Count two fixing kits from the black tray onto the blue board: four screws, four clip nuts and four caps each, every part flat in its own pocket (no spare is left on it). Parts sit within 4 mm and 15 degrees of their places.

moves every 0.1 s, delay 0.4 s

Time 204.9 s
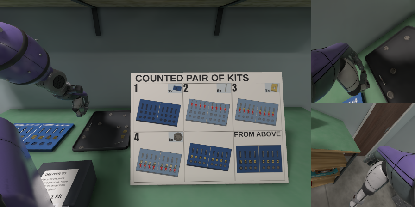C526 R604534191512598512569483570096t515488623i521606624m504606625r487607622e555533113 L417581382500600504496504400003t518467606i519442608m506456564r490458557e412490296 E545527

L451498472499512500500
L449500471500512500500e477535469
L449502471500512500500e484532476
L451504472500512500500e488531484
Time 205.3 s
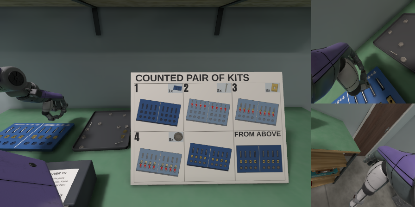C526 R604534191512598512569483570096t515488623i521606624m504606625r487607622e555533113 L395579369501600503477503403003t518467606i519442608m506456564r490458557e391505277 E545527

L451507473500512500500e492529491
L451510473500512500500
L464512480499509501500
L478513488499506501500
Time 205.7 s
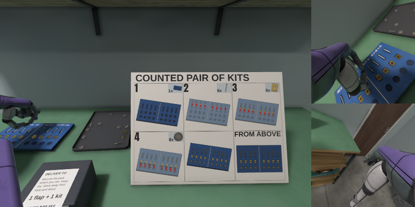C526 R604534191512598512569483570096t515488623i521606624m504606625r487607622e555533113 L376580358502600504462504408003t518467606i519442608m506456564r490458557e383520266 E545527

L490509495
hold
hold
hold
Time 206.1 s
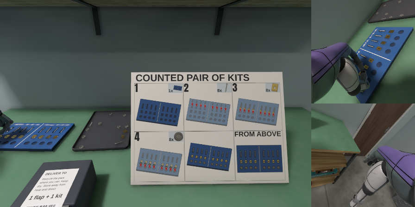C526 R604534191512598512569483570096t515488623i521606624m504606625r487607622e555533113 L360585349502600503450504414003t518467606i519442608m506456564r490458557e381529266 E545527

L500507501
L500513501
L500512501
L500508500
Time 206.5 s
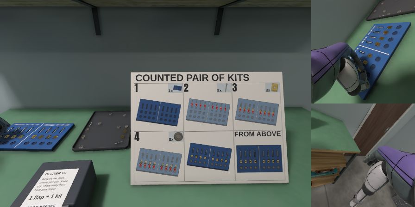C526 R604534191512598512569483570096t515488623i521606624m504606625r487607622e555533113 L359586349502600503449504414003t518467606i519442608m506456564r490458557e381530266 E545527

hold
hold
hold
Lt499499499i500502499
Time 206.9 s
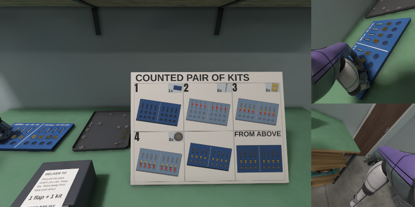C526 R604534191512598512569483570096t515488623i521606624m504606625r487607622e555533113 L359591349502600503449504414003t518467606i519442608m506456564r490458557e381532267 E545527

Lt500501500i500501500
Li500499500
Lt500502500i500498500
Lt500503500i500497500
Lt500505500i499493500m500500503r500501502
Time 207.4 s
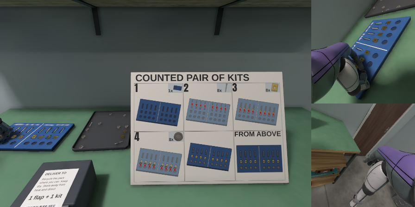C526 R604534191512598512569483570096t515488623i521606624m504606625r487607622e555533113 L359591349502600503449504414003t518467606i518442608m506456564r490458557e381533267 E545527

Li499493499m500501506r500501505
Lt499502500m500501507r500501506
Lm500500506r500501505
Lr500501504
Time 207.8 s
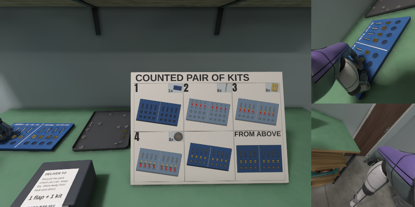C526 R604534191512598512569483570096t515488623i521606624m504606625r487607622e555533113 L359591349502600503449503414008t518471606i518438608m506456565r490458558e381533267 E545527

Lm500500502
hold
L500497500m500500501
L500493500
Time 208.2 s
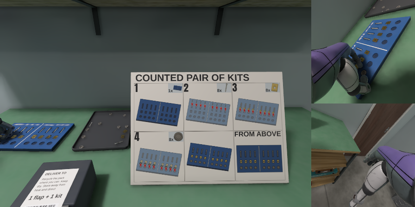C526 R604534191512598512569483570096t515488623i521606624m504606625r487607622e555533113 L359591349502600503449503414013t517473606i518433607m506456573r490460566e381532267 E545527

L500486500
L501478500
L504465501500499500500
L509451501500498500500e504470494
L516444502500496500500e504470490
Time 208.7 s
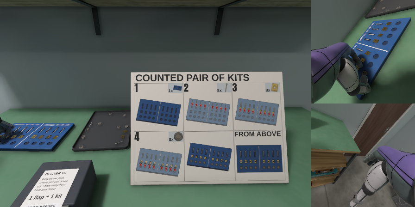C526 R604534191512598512569483570096t515488623i521606624m504606625r487607622e555533113 L359589349502600503449503414013t517473606i517433607m506456574r490460566e381531266 E545527

L524444503500494500500e504473488
L533450505500492499500e505477485
L541457506500490499500e506478485
L548466507500488499500e505483486
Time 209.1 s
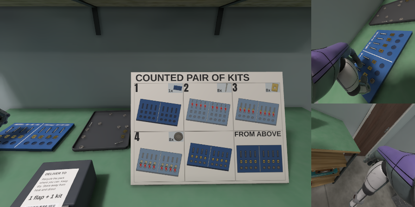C526 R604534191512598512569483570096t515488623i521606624m504606625r487607622e555533113 L362571349501600503451503413013t517473606i517433607m506456574r490460566e382520264 E545527

L554476508500486499500e502492490
L558489509500485499500e500499496
L561501509500484499500e498506503
L558515509501485499500e497510510
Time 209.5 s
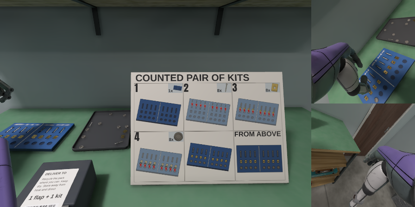C526 R604534191512598512569483570096t515488623i521606624m504606625r487607622e555533113 L378550351500600503464503407013t517473606i517433607m506456574r490460566e385510258 E545527

L554527508501486499500e500503514
L545537507500488499500e504494517
L540548506500489500500e505494521
L528553504500492500500e503501522
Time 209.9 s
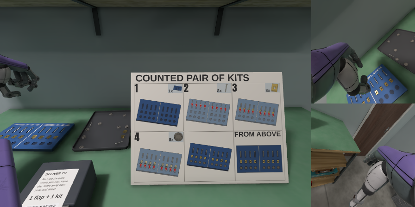C526 R604534191512598512569483570096t515488623i521606624m504606625r487607622e555533113 L406549356500600503488503401013t517473606i517433607m506456574r490460566e384512259 E545527

L520559502500495499500e501509523
L511551502500497499500e501509519
L506539500e502505515
L502523500
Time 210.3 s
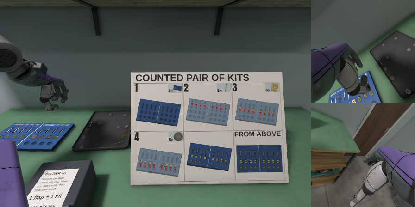C526 R604534191512598512569483570096t515488623i521606624m504606625r487607622e555533113 L421565358499600503502503400013t517473606i517433607m506456574r490460566e386510268 E545527

L500509500
L500502500
hold
hold
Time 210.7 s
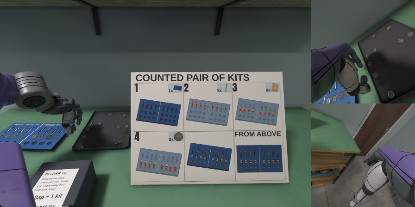C526 R604534191512598512569483570096t515488623i521606624m504606625r487607622e555533113 L426585359500600503506503400013t517473606i517433607m506456574r490460566e386513274 E545527

L506510501500499500500
L512520502
L510520502
L504515501
L500507500
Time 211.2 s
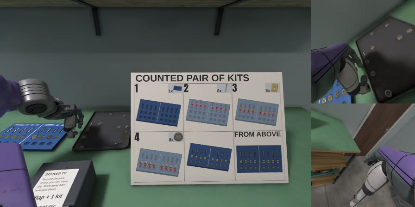C526 R604534191512598512569483570096t515488623i521606624m504606625r487607622e555533113 L426586359500600503506503400013t517473606i517433607m506456574r490460566e386514275 E545527

hold
hold
hold
Lt500497500i500503500
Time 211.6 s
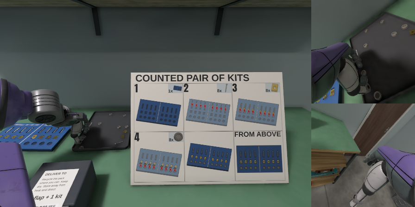C526 R604534191512598512569483570096t515488623i521606624m504606625r487607622e555533113 L429594359500600503507503400013t517473606i517433607m506456574r490460566e387517279 E545527

Lt500495500i500504500
Li500504500
L500501500i500504500
Li500504500
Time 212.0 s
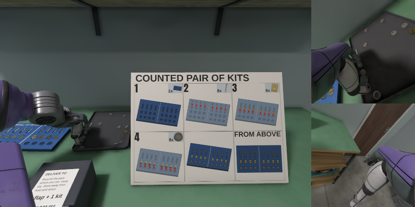C526 R604534191512598512569483570096t515488623i521606624m504606625r487607622e555533113 L429594359500600503507503400012t517472606i517434607m506456574r490460566e387517279 E545527

Lt500498500i500505500
Lt500498500i500505500
Lt500497500i500505500
Lt500500499i500501499
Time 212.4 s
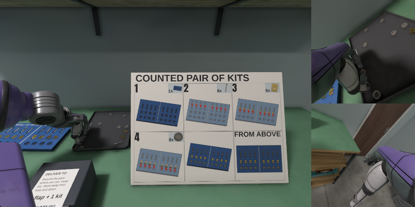C526 R604534191512598512569483570096t515488623i521606624m504606625r487607622e555533113 L429594359500600503507503400005t517468606i518439608m506456574r490460566e387517279 E545527

Lt501497498i501502498m500500497r500500497
L500500500
L500495500t501496499i501504499m500500497r500500497
L500490500m500500497r500500497
L500485500m500500497r500500497
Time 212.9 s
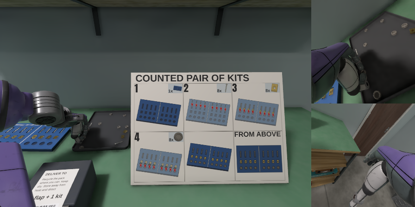C526 R604534191512598512569483570096t515488623i521606624m504606625r487607622e555533113 L429594359500600503507503400003t517467606i518442608m507456574r490460566e387517279 E545527

L500484500m500500497r500500497
L500490500
Lm500500497r500499498
hold
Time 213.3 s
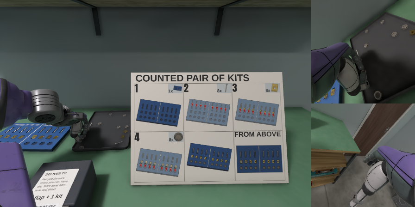C526 R604534191512598512569483570096t515488623i521606624m504606625r487607622e555533113 L429591359500600503507503400002t518466606i519442608m507456570r490460561e387515278 E545527

hold
L490493499500504500500m500499499r499499499
L480486497500508500500
L469486494500512500500
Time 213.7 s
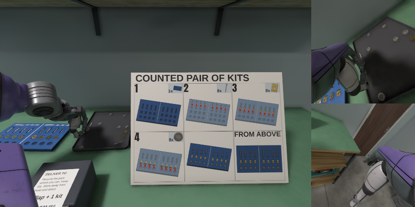C526 R604534191512598512569483570096t515488623i521606624m504606625r487607622e555533113 L429588359500600503507503400002t518466606i519442608m507456566r490459559e387514277 E545527

L463491493500515500500
L458492494501515500500e497497475
L455493495501516500500e488523474
L454496493500518500500e484542477
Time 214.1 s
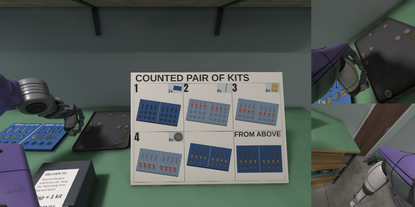C526 R604534191512598512569483570096t515488623i521606624m504606625r487607622e555533113 L424584358500600503498503400003t518466606i519442608m507455565r489458557e387509270 E545527

L451499492500520500500
L445501491500523501500
L441503490499525501500
L441506490499524501500
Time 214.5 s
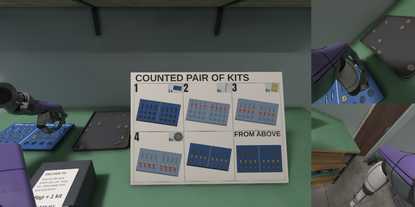C526 R604534191512598512569483570096t515488623i521606624m504606625r487607622e555533113 L403581355501600504472504404003t518466606i519442608m507455565r489458557e383517259 E545527

L444508491500523501500
L460511493500517501500
L476512496499510501500
L490507499
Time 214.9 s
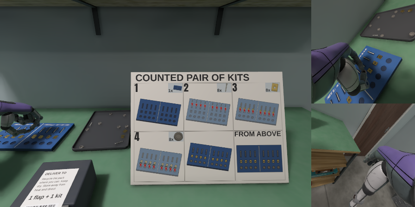C526 R604534191512598512569483570096t515488623i521606624m504606625r487607622e555533113 L378582351502600503442504419003t518466606i519442608m507455565r489458557e380534261 E545527

L497502500
hold
hold
L500507501500501501500
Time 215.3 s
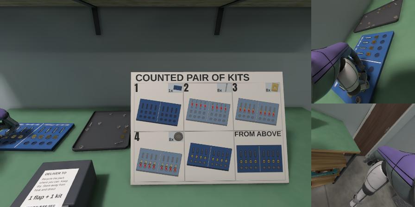C526 R604534191512598512569483570096t515488623i521606624m504606625r487607622e555533113 L366586349503600503429505430003t518466606i519442608m507455565r489458557e381538270 E545527

L499513501
L499513501
L500509500
hold
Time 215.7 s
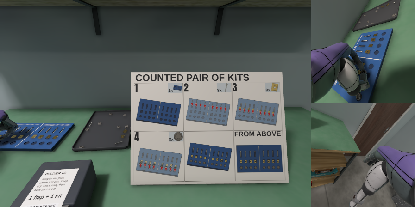C526 R604534191512598512569483570096t515488623i521606624m504606625r487607622e555533113 L366587349502600503429503430003t518466606i519442608m507455565r489458557e381539270 E545527

L500501500
hold
hold
Lt500498499i500503498
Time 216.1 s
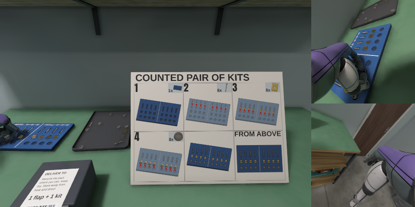C526 R604534191512598512569483570096t515488623i521606624m504606625r487607622e555533113 L366591349502600503428503430003t518466606i519442608m507455565r489458557e382541270 E545527

L500499500t500499500i500501500
Lt500501500i500499500
L500499500t500501500i500498500
L500495500t500502500i500497500
L501491501t500504500i499494500m500500502r500501502
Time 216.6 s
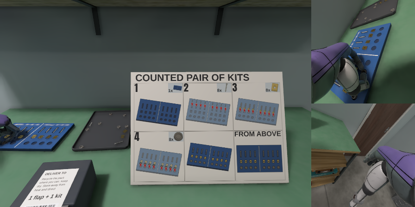C526 R604534191512598512569483570096t515488623i521606624m504606625r487607622e555533113 L366591349502600503428503430003t518467606i519442608m507455565r489458557e382541271 E545527

L507486504500496499500t500505500i499493500m500501505r500501505
L517483508499491499500m500501507r501501506
L533483514499483500500r501501505
L547486520500476501500m500500504r500500504
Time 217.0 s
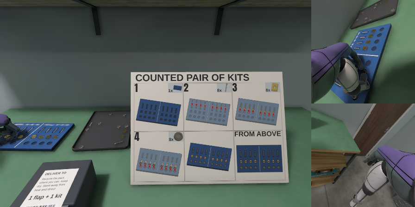C526 R604534191512598512569483570096t515488623i521606624m504606625r487607622e555533113 L366589349502600503428503430006t518468607i519440608m507455565r489458557e382540271 E545527

L555489524501472500500r500500502
L556492525501471499500m500500502
L552496523501474499500
L547498520501477500500
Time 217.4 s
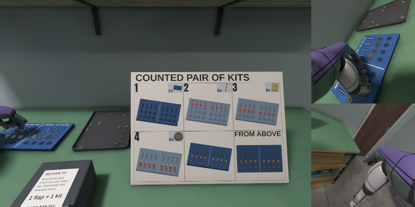C526 R604534191512598512569483570096t515488623i521606624m504606625r487607622e555533113 L376583354501600502442502418013t518473607i518433608m507456572r490460564e381533264 E545527

L545500519501478500500
L545502518501478499500r500500501e521467533
L545503519500478499500e516488534
L545504521501476499500e513507539
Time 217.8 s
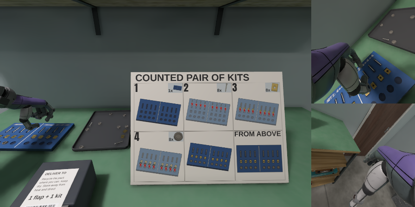C526 R604534191512598512569483570096t515488623i521606624m504606625r487607622e555533113 L398580364500600502479502402013t518473607i518433608m507456574r490460565e385514269 E545527

L550508524501473500500e514522548
L543511520501477500500e514526545
L529513513501484500500
L514509506501492500500
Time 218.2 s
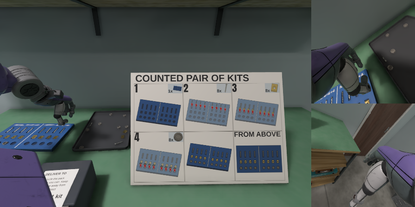C526 R604534191512598512569483570096t515488623i521606624m504606625r487607622e555533113 L418581372499600502511502401013t518473607i518433608m507456574r490460566e393507284 E545527

L505504502
hold
hold
L506511503500490500500
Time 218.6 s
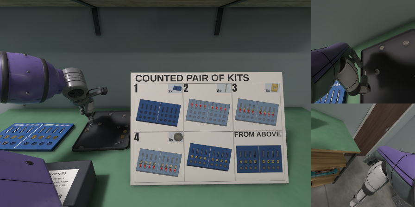C526 R604534191512598512569483570096t515488623i521606624m504606625r487607622e555533113 L433585379498600503539503408013t518473607i518433608m507456574r490460566e397517299 E545527

L512521506500482499500
L509522505499487500500
L503516502
L500507500
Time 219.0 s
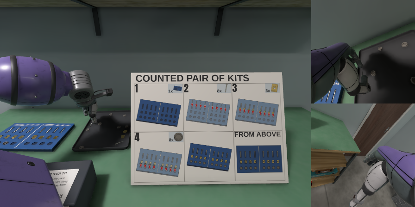C526 R604534191512598512569483570096t515488623i521606624m504606625r487607622e555533113 L434586380498600503542504409013t518473607i518433608m507456574r490460566e398519301 E545527

hold
Lt499500500
hold
Lt500497500i500503500
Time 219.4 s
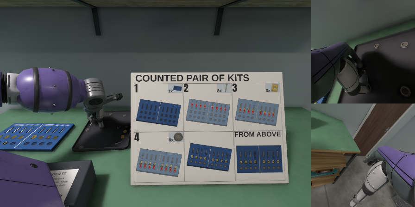C526 R604534191512598512569483570096t515488623i521606624m504606625r487607622e555533113 L437594381498600503555503417013t518473606i518433608m507456574r490460566e401525306 E545527

Lt500495500i500505500
hold
Li501505500
Li501505500
Lt500498500i501505500
Lt500498500i500505500
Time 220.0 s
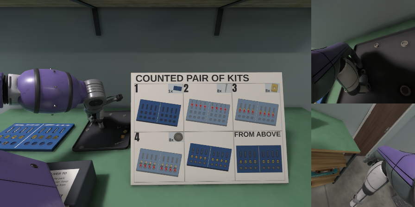C526 R604534191512598512569483570096t515488623i521606624m504606625r487607622e555533113 L437594381498600503555503417007t518469606i518437608m507456574r490460566e401525306 E545527

Lt500501500i500501500
Lt500499499i500502499m500500499r500500498
Lt501497498i501503498m500500497r500500497
Lt501496498i501504498r500500497
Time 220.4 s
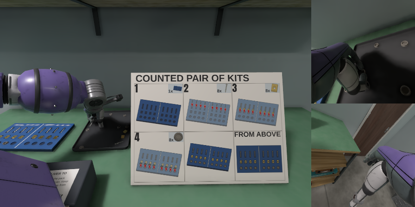C526 R604534191512598512569483570096t515488623i521606624m504606625r487607622e555533113 L437594381498600503555503417003t517468606i518442608m507456574r490460566e401525306 E545527

L501497500t500497499m500500497r500500497
L501491500501500499500m500500497r500500497
L500485500m500500497r500500497
L499483500m500500497r500500497
L499489500
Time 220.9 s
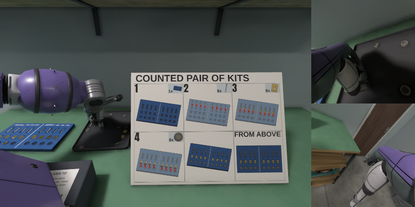C526 R604534191512598512569483570096t515488623i521606624m504606625r487607622e555533113 L437594381498600502555503417002t518467606i519442608m507456571r490460563e401525306 E545527

Lm500500497r500499498
hold
hold
L493493497500504501500
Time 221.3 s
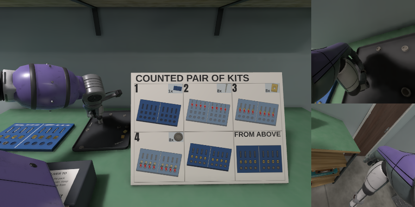C526 R604534191512598512569483570096t515488623i521606624m504606625r487607622e555533113 L437588381499600503555503417002t518466606i519442608m507456567r490459559e400523305 E545527

L483486492500509501500m500499499r500499499
L467483484500516500500
L454487477499522499500e481462447
L447490473500526499500e482469442
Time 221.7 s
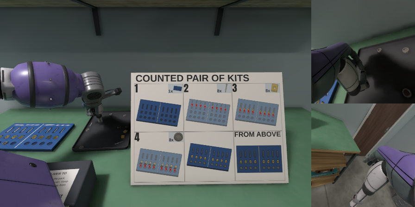C526 R604534191512598512569483570096t515488623i521606624m504606625r487607622e555533113 L436587381498600503553504415002t518466606i519442608m507456565r490459558e400522304 E545527

L448494473500526499500e486479447
L451496476500524500500e489489457
L457498480500520500500e485509464
L458499481500520501500e478533464
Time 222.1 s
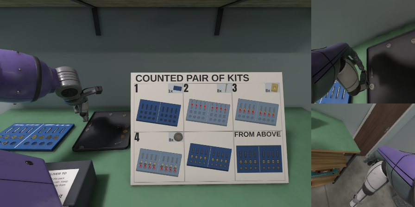C526 R604534191512598512569483570096t515488623i521606624m504606625r487607622e555533113 L419581372499600503526503403003t518466606i519442608m507455564r490458557e393507284 E545527

L457502479500521501500e478547467
L457504478499523500500
L454506476499525500500
L453509476500525500500
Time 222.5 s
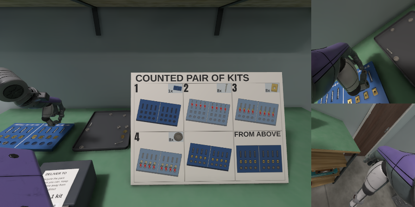C526 R604534191512598512569483570096t515488623i521606624m504606625r487607622e555533113 L399580362500600504494504400003t518466606i519442608m507455564r490458557e385511266 E545527

L461512480500520500500
L476513488500513501500
L490508495499507501500
hold
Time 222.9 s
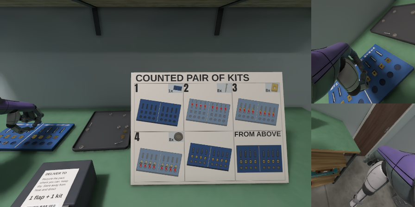C526 R604534191512598512569483570096t515488623i521606624m504606625r487607622e555533113 L382582353502600503464504407002t518466606i519442608m507455564r490458557e380531258 E545527

L499500500500500501500
hold
L500500500
hold
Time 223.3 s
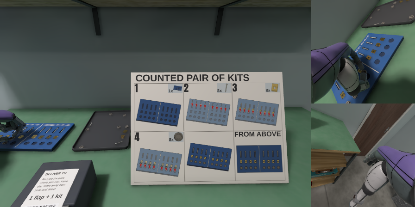C526 R604534191512598512569483570096t515488623i521606624m504606625r487607622e555533113 L373586349503600503449504414003t518466606i519442608m507455564r490458557e380536259 E545527

L500506501
L499512501
L499512501
L499508500
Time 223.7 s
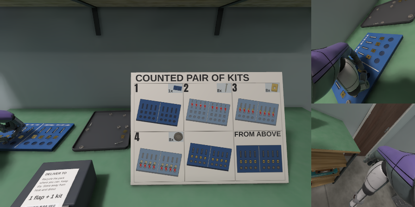C526 R604534191512598512569483570096t515488623i521606624m504606625r487607622e555533113 L373586349502600503449504414003t518466606i519442608m507455564r490458557e380536259 E545527

L500505499
hold
L500500500
hold
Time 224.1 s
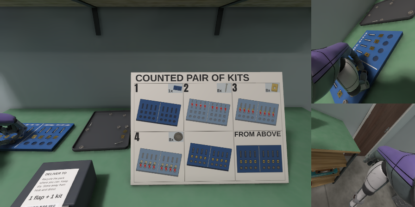C526 R604534191512598512569483570096t515488623i521606624m504606625r487607622e555533113 L373590349502600503449504414003t518466606i519442608m507455564r490458557e380538259 E545527

Li500503499
Lt500499500i500501500
Lt500501500i500499500
Lt500502500
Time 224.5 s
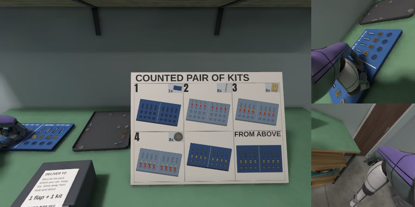C526 R604534191512598512569483570096t515488623i521606624m504606625r487607622e555533113 L373591349502600503449504414003t518466606i519442608m507455564r490458557e380538259 E545527

Lt500503500i500497500
Lt500507501i499492500m500501504r500501504
Lt500505500m500501507r500501505
Li499495500m500501507r500501506
